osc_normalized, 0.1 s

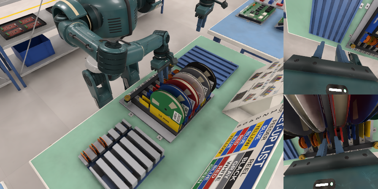R 359 21 104, 20 1 -98, 0 -100 -1, 24. L 321 364 218, 1 1 -100, 11 -99 -1, 40. Base. Camera 733 -545 757, -44 48 -76, 73 68 1

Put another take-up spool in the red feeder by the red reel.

[0.002, -0.136, -0.004, 0.000, 0.000, 0.000, 0.57, 0.000, 0.000, 0.000, 0.000, 0.000, 0.000, 0.28, 0.000, 0.000, 0.000]
